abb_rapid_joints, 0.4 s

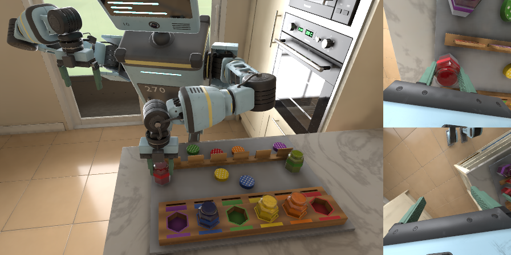R joints 156 53 -89 123 -55 102 -106, 360 -223 254, 0 0 -100, 0 100 0, 110. L joints 129 26 -99 94 98 -84 79, 529 102 60, 0 0 -100, -21 98 0, 50. Torso joints 368. Base. Camera 1033 298 608, -80 -16 -58, -19 98 0
T_ROB_R: MoveAbsJ [155.8,53.1,-89.3,122.6,-55.3,102.3,-106.4], vmax, fine, tool0;
T_ROB_R: g_MoveTo 110.0;
T_ROB_L: MoveAbsJ [129.2,26.0,-99.2,93.9,97.8,-84.3,79.0], vmax, fine, tool0;
T_ROB_L: g_MoveTo 49.6;
Set_torso [367.9];
Set_base [0.0,0.0,0.0];

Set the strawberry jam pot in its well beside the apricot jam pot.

T_ROB_R: MoveAbsJ [156.0,53.1,-89.1,122.5,-55.2,102.5,-106.5], vmax, fine, tool0;
T_ROB_L: MoveAbsJ [133.6,37.4,-98.3,97.2,100.4,-88.5,72.1], vmax, fine, tool0;
T_ROB_L: g_MoveTo 43.6;
Set_torso [366.6];
Set_base [-0.1,0.1,0.0];
